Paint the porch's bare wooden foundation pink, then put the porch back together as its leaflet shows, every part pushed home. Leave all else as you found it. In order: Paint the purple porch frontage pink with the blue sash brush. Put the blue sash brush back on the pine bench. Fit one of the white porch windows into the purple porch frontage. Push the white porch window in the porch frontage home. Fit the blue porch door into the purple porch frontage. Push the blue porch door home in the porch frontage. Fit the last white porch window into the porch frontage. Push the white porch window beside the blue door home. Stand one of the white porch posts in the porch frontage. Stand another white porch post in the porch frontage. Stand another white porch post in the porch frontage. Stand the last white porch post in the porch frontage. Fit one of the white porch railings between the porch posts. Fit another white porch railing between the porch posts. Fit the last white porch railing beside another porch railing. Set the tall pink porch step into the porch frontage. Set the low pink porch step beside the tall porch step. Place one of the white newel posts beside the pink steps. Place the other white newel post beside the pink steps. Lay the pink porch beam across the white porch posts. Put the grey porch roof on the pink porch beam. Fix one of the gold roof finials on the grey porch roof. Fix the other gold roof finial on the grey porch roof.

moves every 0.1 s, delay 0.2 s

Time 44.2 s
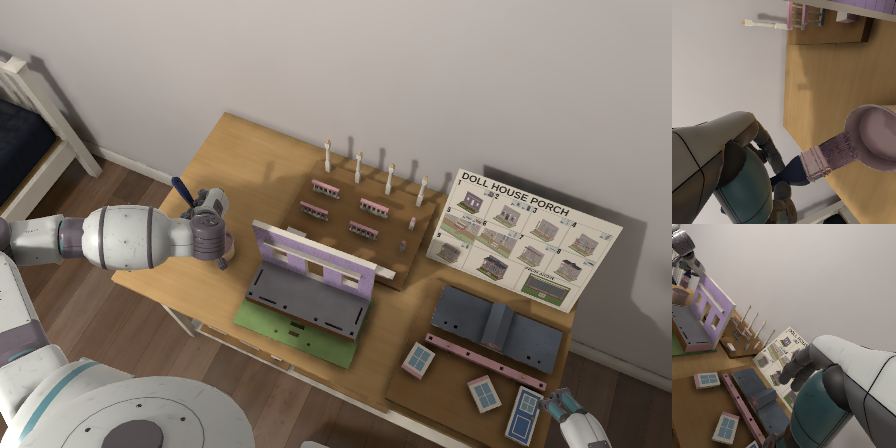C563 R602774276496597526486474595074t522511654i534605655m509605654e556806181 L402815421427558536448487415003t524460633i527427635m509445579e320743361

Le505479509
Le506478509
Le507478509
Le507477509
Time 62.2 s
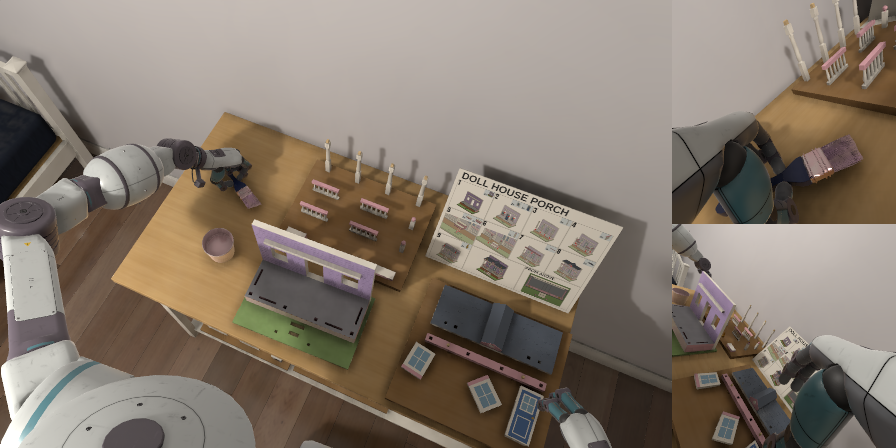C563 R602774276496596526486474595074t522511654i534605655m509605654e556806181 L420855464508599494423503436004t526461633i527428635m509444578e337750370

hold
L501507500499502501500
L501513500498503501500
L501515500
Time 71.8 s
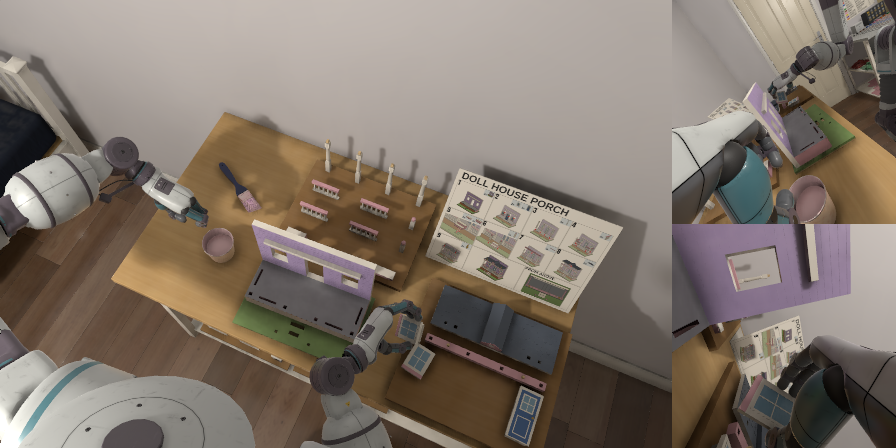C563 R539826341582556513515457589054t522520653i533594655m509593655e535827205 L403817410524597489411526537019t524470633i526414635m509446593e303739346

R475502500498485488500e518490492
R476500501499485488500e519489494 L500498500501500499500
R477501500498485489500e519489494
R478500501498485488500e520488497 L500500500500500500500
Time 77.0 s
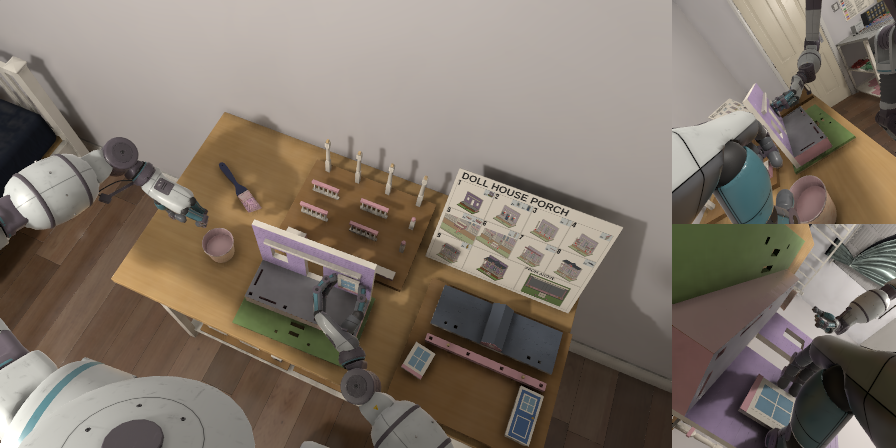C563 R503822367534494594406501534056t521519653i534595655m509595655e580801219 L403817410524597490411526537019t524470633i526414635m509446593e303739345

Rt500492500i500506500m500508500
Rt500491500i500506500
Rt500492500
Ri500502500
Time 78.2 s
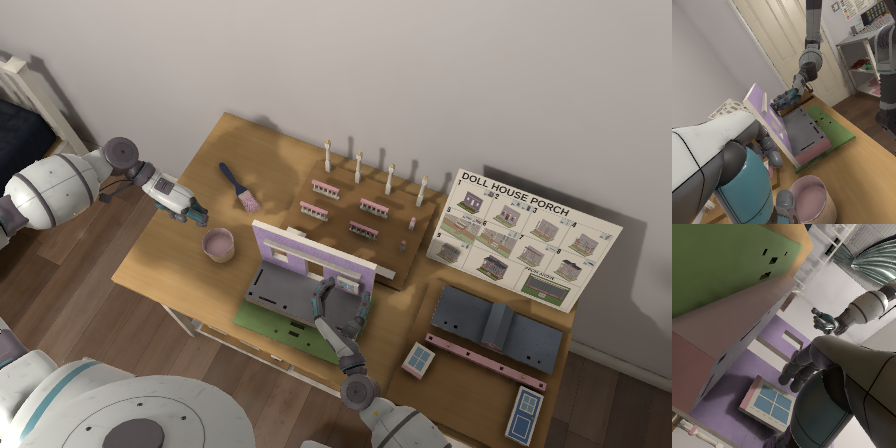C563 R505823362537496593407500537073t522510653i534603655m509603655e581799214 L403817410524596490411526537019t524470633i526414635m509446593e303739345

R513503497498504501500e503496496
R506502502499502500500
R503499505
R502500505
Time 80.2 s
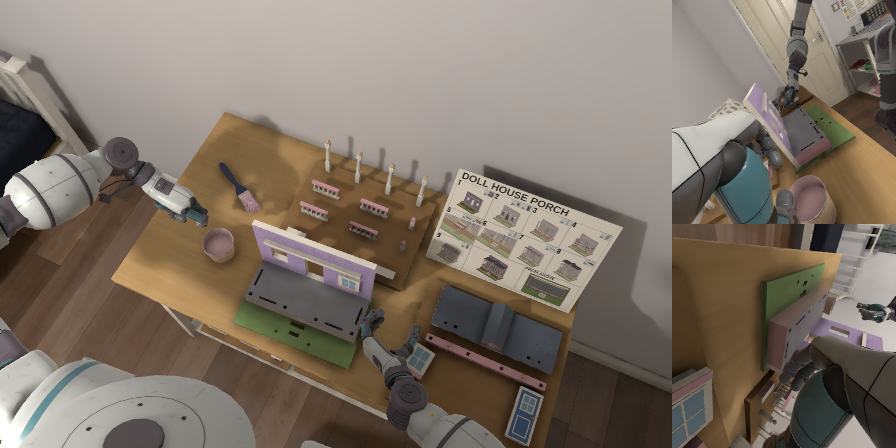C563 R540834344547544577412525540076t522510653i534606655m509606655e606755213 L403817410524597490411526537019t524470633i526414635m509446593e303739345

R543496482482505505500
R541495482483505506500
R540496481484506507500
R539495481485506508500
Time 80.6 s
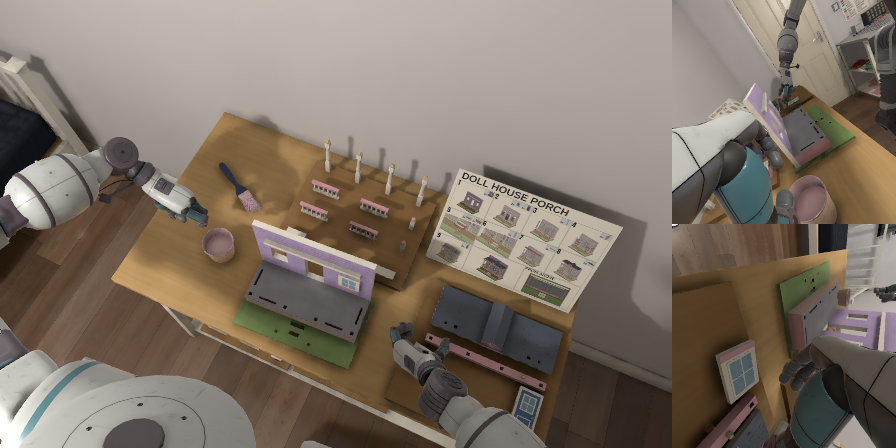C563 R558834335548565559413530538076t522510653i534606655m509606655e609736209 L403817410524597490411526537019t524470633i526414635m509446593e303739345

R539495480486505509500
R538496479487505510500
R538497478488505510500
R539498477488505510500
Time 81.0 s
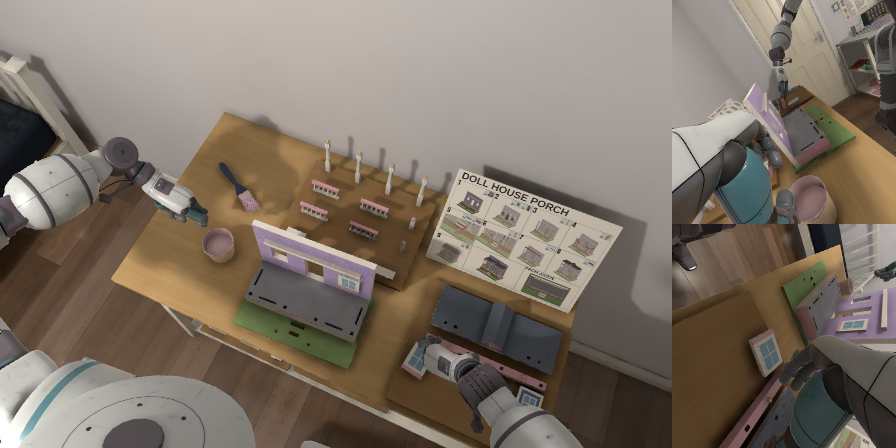C563 R574832325543581540412528539076t522510653i534606655m509606655e609724203 L403817410524597490411526537019t524470633i526414635m509446593e303739345

R541500475488504512500
R542502472488504513500
R545505469488504514500
R545508467489504516500
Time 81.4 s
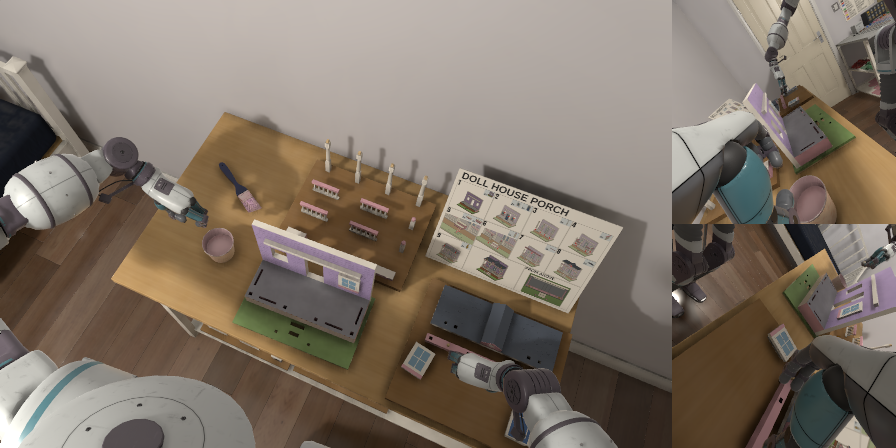C563 R592832312528594521410518540076t522510653i534606655m509606655e608717199 L403817410524596490411526537019t524470633i526414635m509446593e303739345

R544512467490503516500
R540515469491502515500
R530515476492502512500
R519512486494501509500
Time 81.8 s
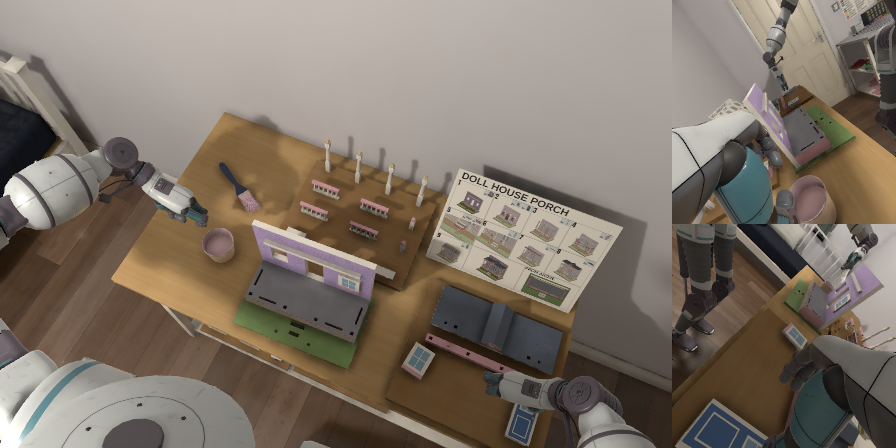C563 R607836299509599508410505542076t522510653i534606655m509606655e608718199 L403817410524597490411526537019t524470633i526414635m509446593e303739345

R509508493
R503504497498500501500
hold
hold
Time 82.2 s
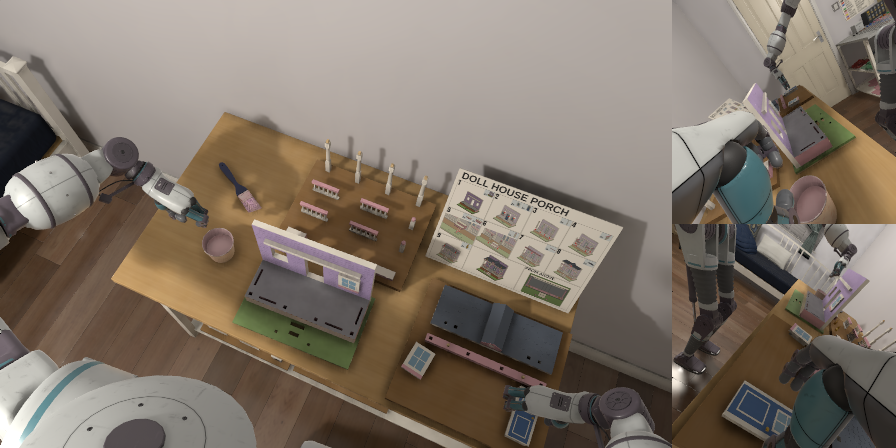C563 R614840294497600502410497543076t522510653i534606655m509606655e609721201 L403817410524597490411526537019t524470633i526414635m509446593e303739345

R500506500
R500512501t500503500i500498500m500498500
R500516501i500499500m500499500
R501515501t500506500i500497500m500497500
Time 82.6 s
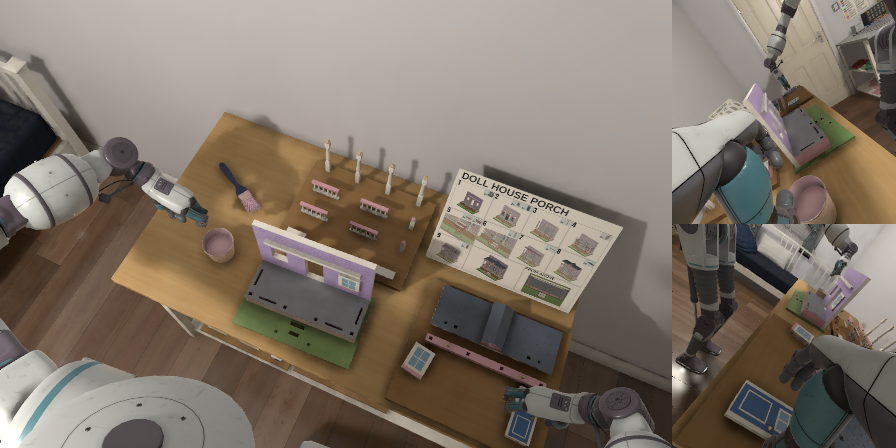C563 R614842293498600501410497543075t522510653i534606655m509606655e609723202 L403817410524597490411526537019t524470633i526414635m509446593e303739345

R500513500t500502500
R500510500t500504500i500498500m500498500
Rt500499500
hold
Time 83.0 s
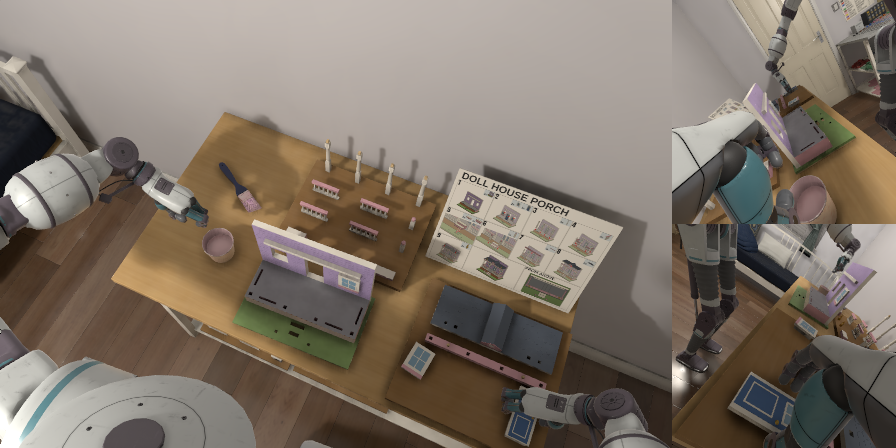C563 R614848294498600501410497543068t522515653i534603655m509603655e609726204 L403817410524597490411526537019t524470633i526414635m509446593e303739345

Rt499501500i500498500m500498500
Rt500505500i500495500m500495500
Rt500505500i500495500m500495500
Rt500504500i500495500m500495500
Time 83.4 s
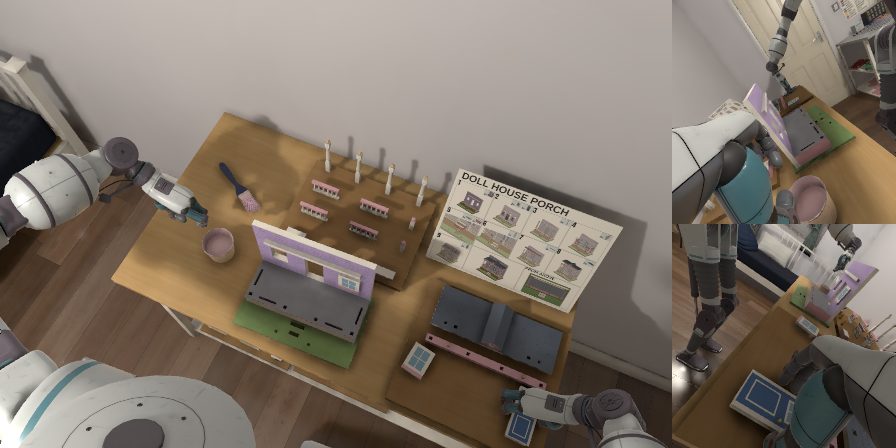C563 R614848294498600501410498543064t521516653i534601655m509601655e609727204 L403817410524597490411526537019t524470633i526414635m509446593e303739345

Rt500504500i500495500m500495500
Rt500499500i500499500m500495500
Rt500502500i500499500m500499500
Rt500508499i500498500m500498499
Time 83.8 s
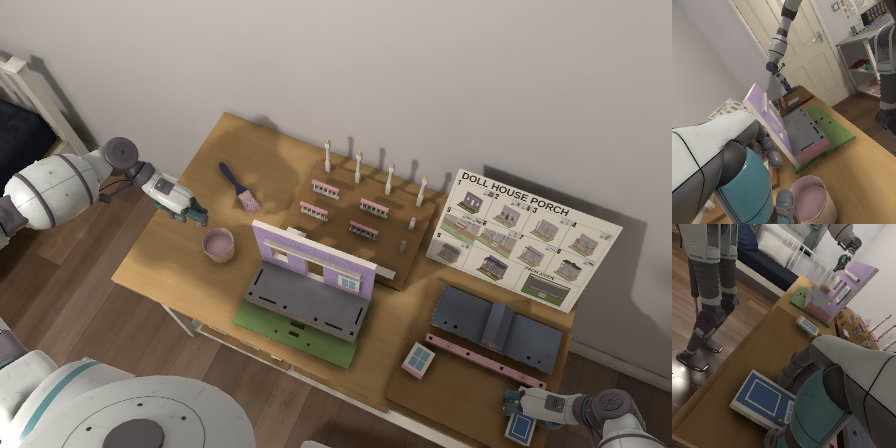C563 R614848294498600501410498543057t522518653i534596655m509596655e609727204 L403817410524597490411526537019t524470633i526414635m509446593e303739345

Rt501513498i499495499m500496498
hold
Rt500512499i499493499m500493499
R500494500
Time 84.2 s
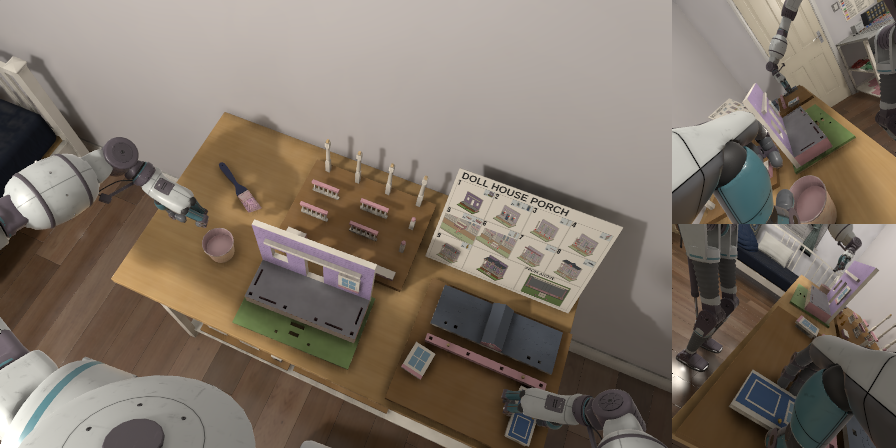C563 R614848294498600501410498543056t522520653i533596655m509596654e609727204 L403817410524597490411526537019t524470633i526414635m509446593e303739345

R500487500
R500482500
R500482500
R500488500
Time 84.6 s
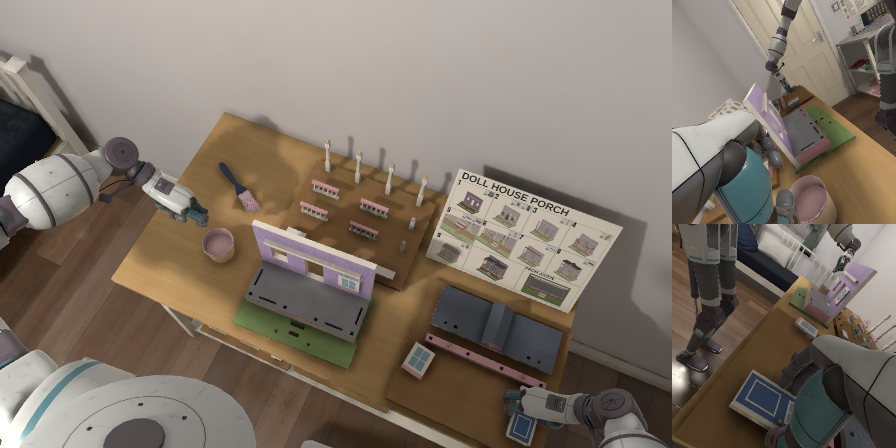C563 R614845294498600501410498543055t521520653i533595654m509595655e609724203 L403817410524597490411526537019t524470633i526414635m509446593e303739345

hold
hold
hold
R498494502502499498500
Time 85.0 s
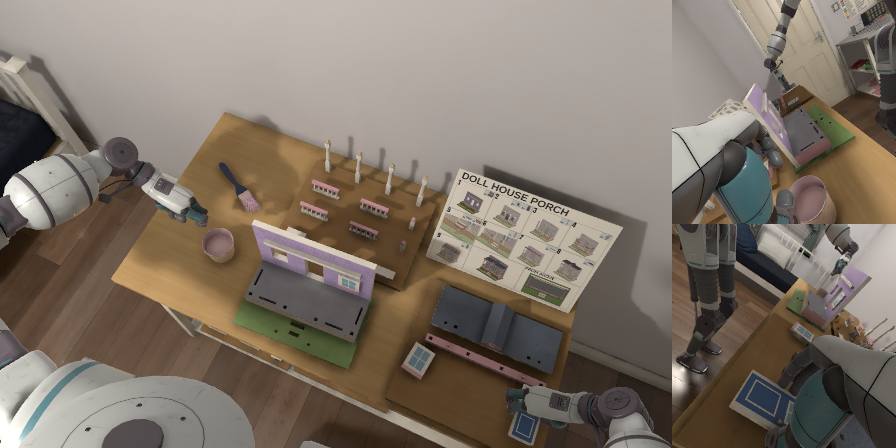C563 R614841294498600501410498543055t521520653i533595654m509595655e609722202 L403817410524597490411526537019t524470633i526414635m509446593e303739345

R495488506505498495500
R488484515508496492500
R480484525510495490500
R473486534511494489500
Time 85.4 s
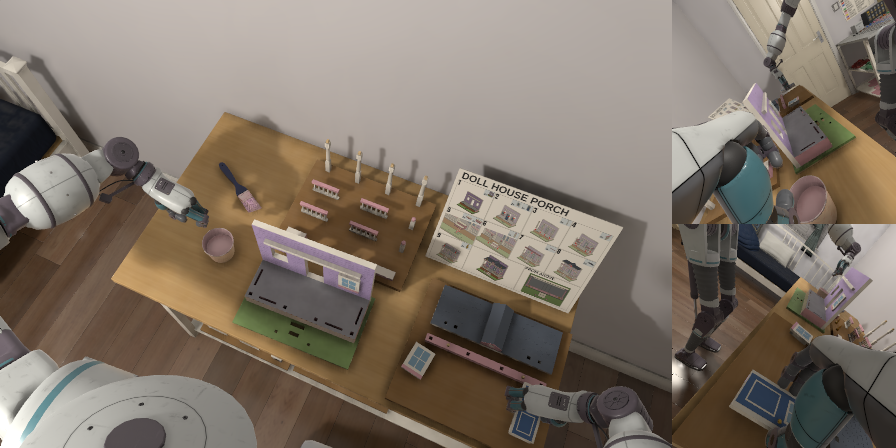C563 R613838296503600506409500541055t521520653i533595654m509595655e608718200 L403817410524597490411526537019t524470633i526414635m509446593e303739345

R468489539513493489500
R465492540514493489500
R463494538515494490500
R460495535516494491500
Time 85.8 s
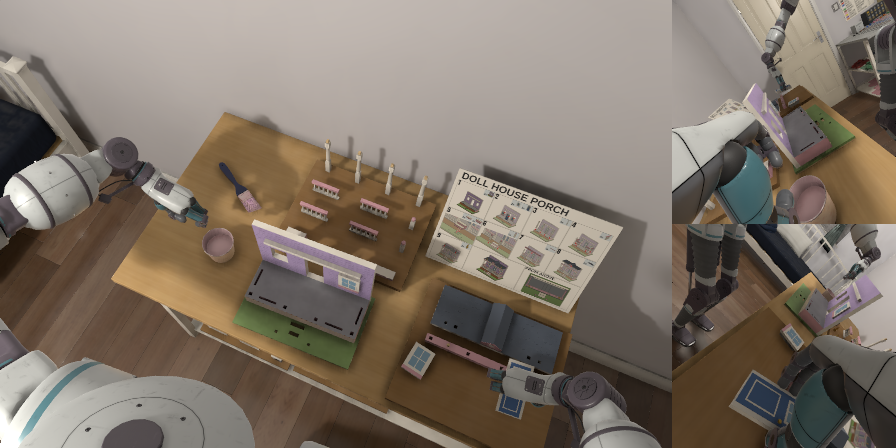C563 R600832314520595526406510533055t521520653i533595654m509595655e608718200 L403817410524597490411526537019t524470633i526414635m509446593e303739345

R458495533517495492500
R456496529517495492500
R455497525517495493500
R462497518514496495500
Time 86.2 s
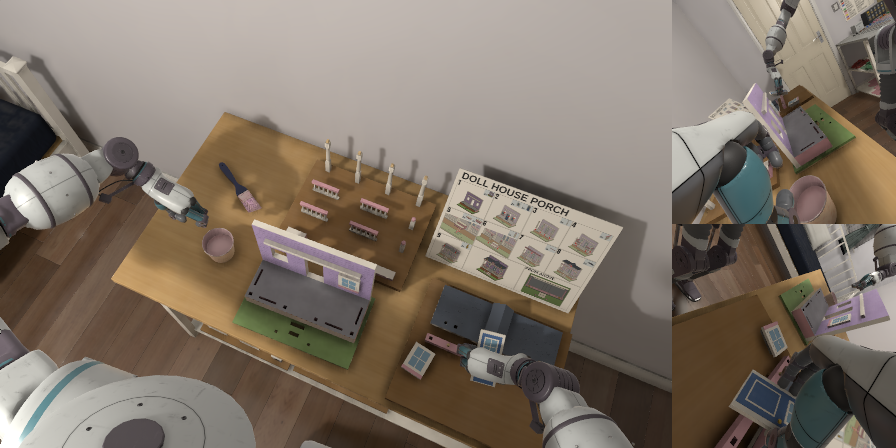C563 R585830327528585546406515529055t521520653i533595654m509595655e609722202 L403817410524597490411526537019t524470633i526414635m509446593e303739345

R470497512511498497500
R474498509510498498500
R475499508509498498500
R476499507508499498500
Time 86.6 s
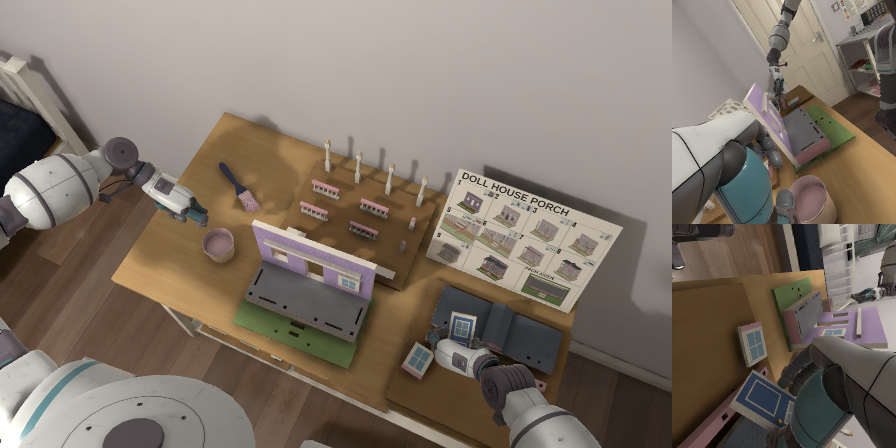C563 R570828336531572562405517528055t521520653i533595654m509595655e609726204 L403817410524597490411526537019t524470633i526414635m509446593e303739345

R478498506508499498500
R478498506508499498500
R479499505507499498500
R478498505507499498500
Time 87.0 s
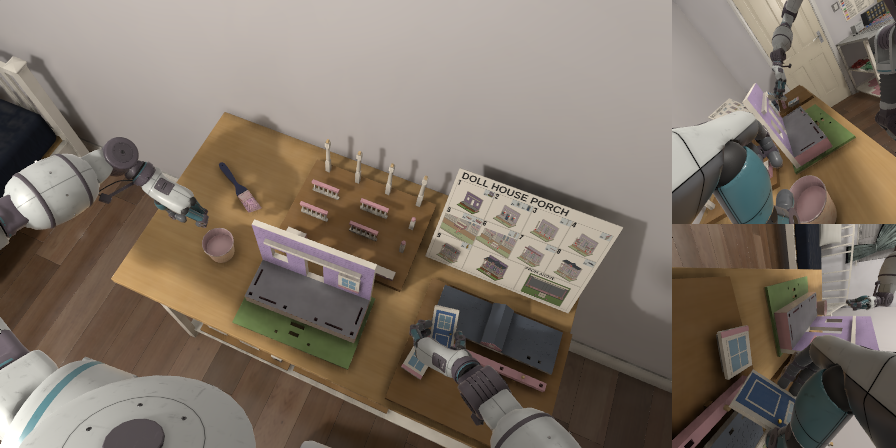C563 R559826339532562571406516528055t521520653i533595654m509595655e609731206 L403817410524597490411526537019t524470633i526414635m509446593e303739345

R475498506509500498500
R469498506510500498500
R466498506511500498500
R459497508512500498500
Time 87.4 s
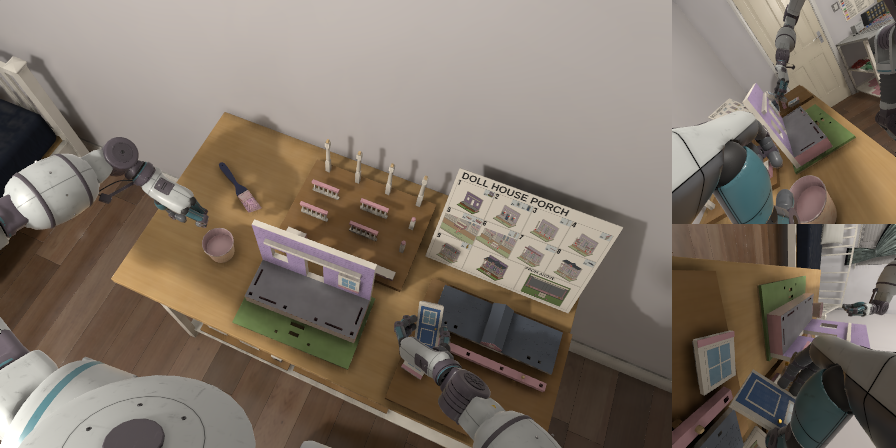C563 R550826342533554578406515530055t521520653i533595654m509595655e608741206 L403817410524597490411526537019t524470633i526414635m509446593e303739345

R451498509514501498500
R447498510515502498500
R446499510515502498500
R445500511514502498500
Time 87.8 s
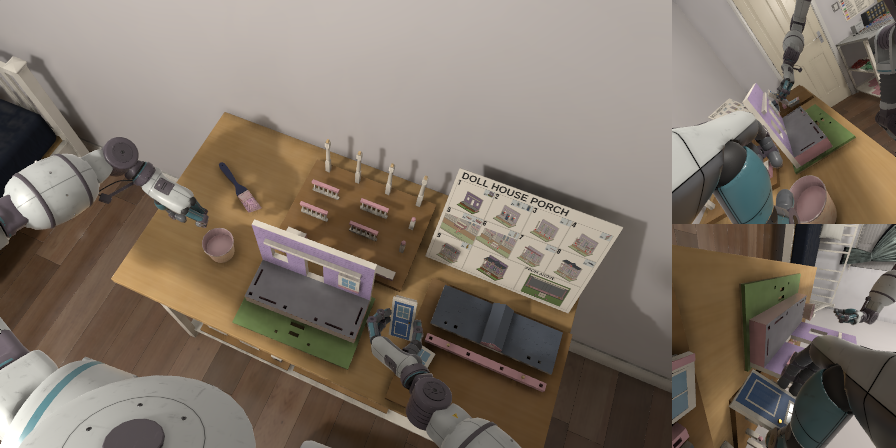C563 R529824346536535586407512534055t521520653i533595654m509595655e599766205 L403817410524597490411526537019t524470633i526414635m509446593e303739345

R445501513513502499500
R445502515512503499500
R446504516511503499500
R447506519511503499500
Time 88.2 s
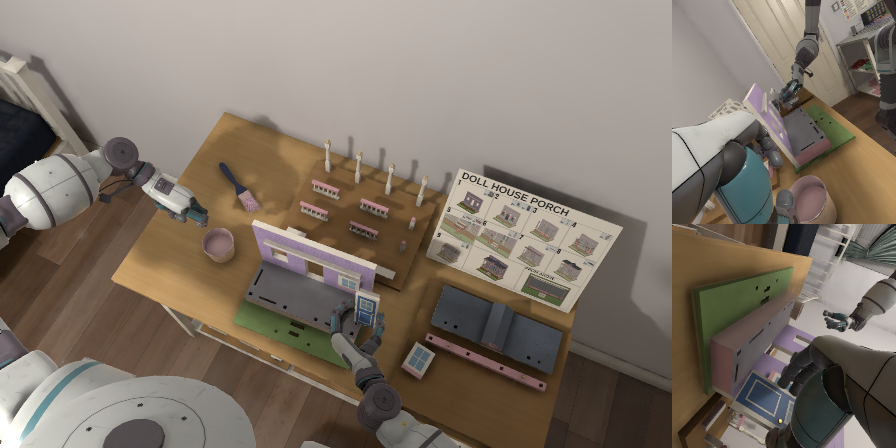C563 R509823351539519590408507539055t521520653i533595654m509595655e578798205 L403817410524597490411526537019t524470633i526414635m509446593e303739345

R448507523510502499500e433553511
R454510527508502499500t502513499i500494500m499494499e438544516
R462511531507502499500e443535519
R475512528505501500500e458524517
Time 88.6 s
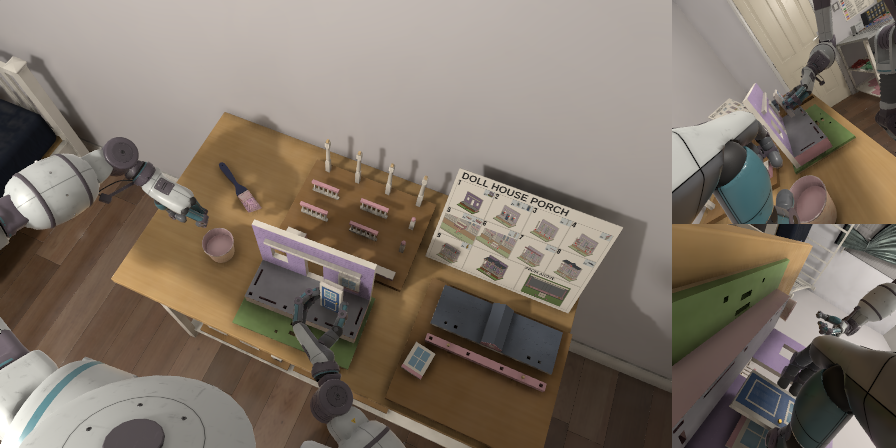C563 R487825360544505590410502544055t521520653i533595654m509595655e549822209 L403817410524597490411526537019t524470633i526414635m509446593e303739345

R488510522e478512515
R497508513
hold
Rt500512498
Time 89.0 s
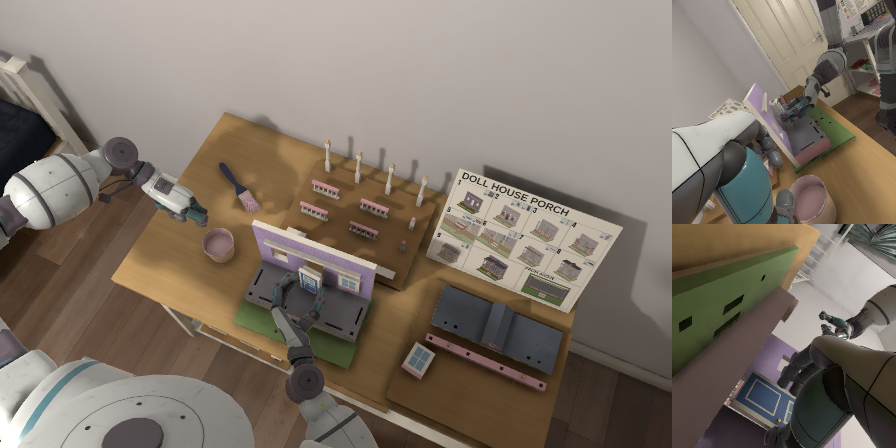C563 R478829371546499589411499546055t523520654i534596655m509595655e536829215 L403817410524596490411526537019t524470633i526414635m509446593e303739345

hold
hold
R501500503499500499500
R502501505498499498500
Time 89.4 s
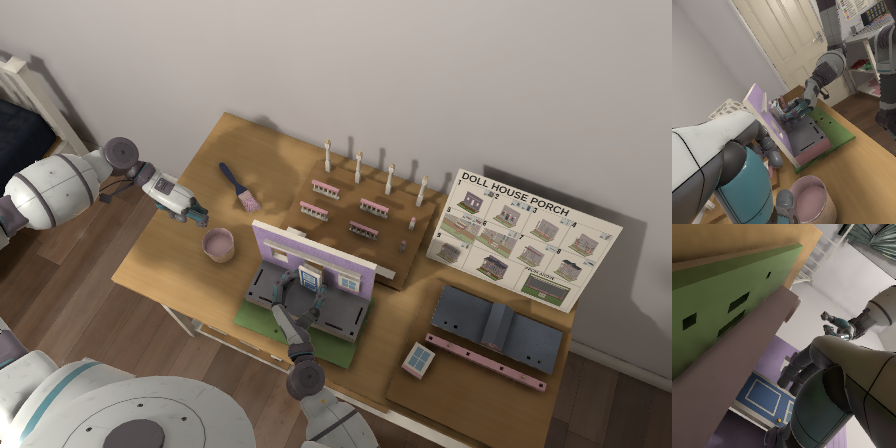C563 R478829372546500589411500546055t523520653i534596655m509595655e537829215 L403817410524597490411526537019t524470633i526414635m509446593e303739345

R503501506
R502501505
R501500504
R501500503t499512498
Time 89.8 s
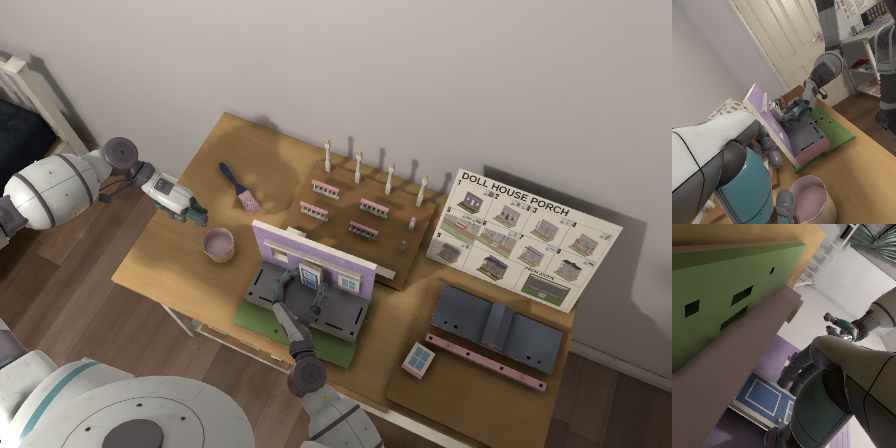C563 R479830374545500589411502545055t523520653i534596655m509595655e540828219 L403817410524597490411526537019t524470633i526414635m509446593e303739345

R500500502
R500500502500498500500
R501500502500496500500
R503501501500494500500
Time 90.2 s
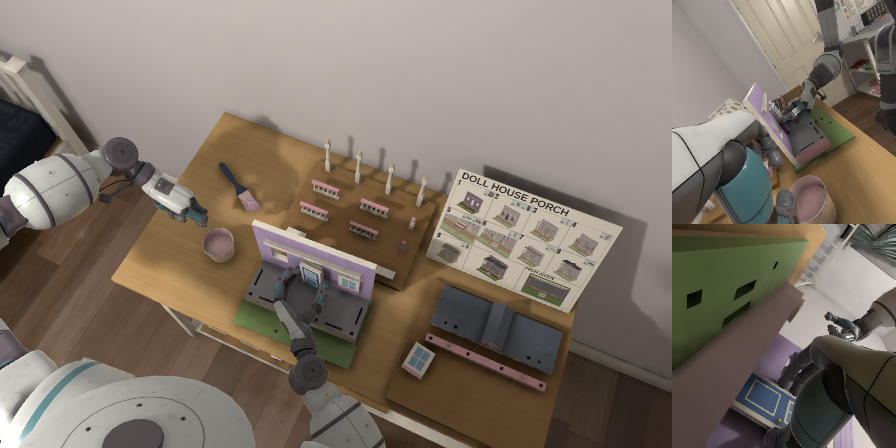C563 R479830375544500590410502544055t522520653i534595655m509595655e541828220 L403817410524597490411526537019t524470633i526414635m509446593e303739345

R504500501500494500500
R504500502500495500500
hold
hold
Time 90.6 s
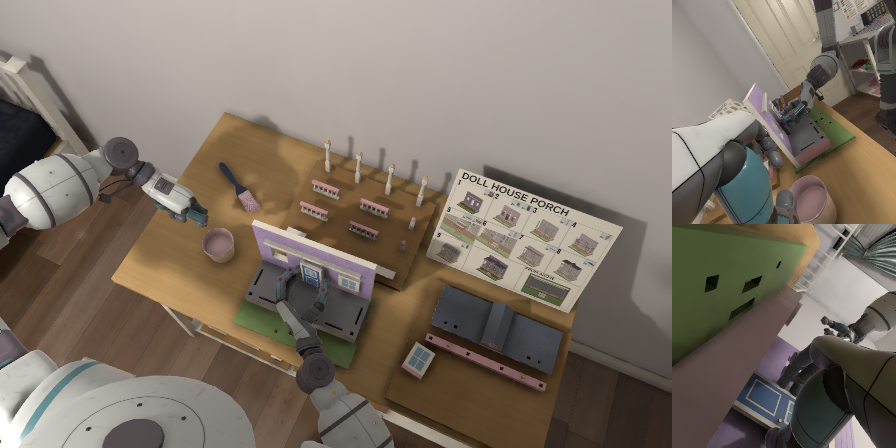C563 R480830375537500593407502537055t522520653i534596655m509595655e548825221 L403817410524597490411526537019t524470633i526414635m509446593e303739345

R501500501500499499500
R501501502501499499500
R502501502502499499500
R501501502
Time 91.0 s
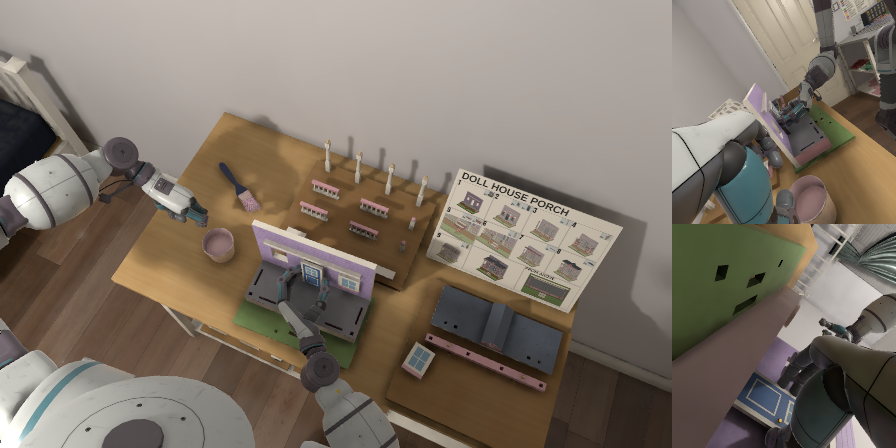C563 R480830376535500594406502535055t522520653i534596655m508595655e548825221 L403817410524597490411526537019t524470633i526414635m509446593e303739345

R501501502501499500500
R501501502502499499500t499509499i500495499m500495498
Rt500503500i500498500m500498500
Rt501500500i500501500m500501500
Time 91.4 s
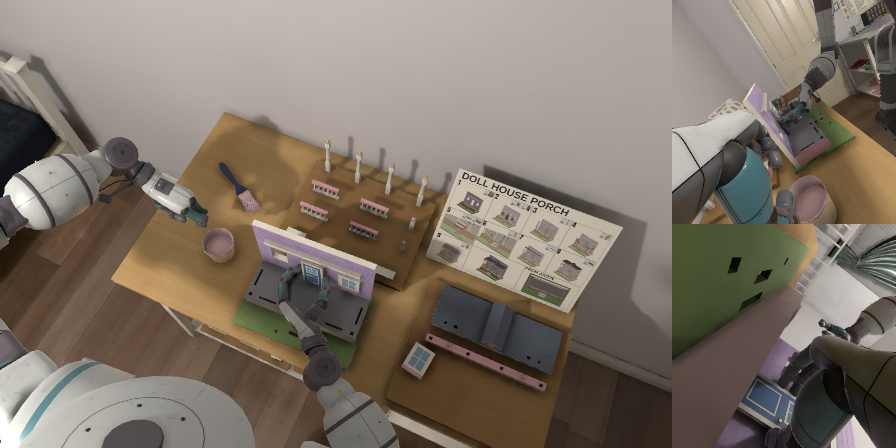C563 R480830376534497594406502534055t521520653i534596655m508595655e545826219 L403817410524597490411526537019t524470633i526414635m509446593e303739345

R502500502500500500500t500499500
Ri500501500m500501500
Rt500499500i500501500m500501500
Rt500496500i500503500m500503500
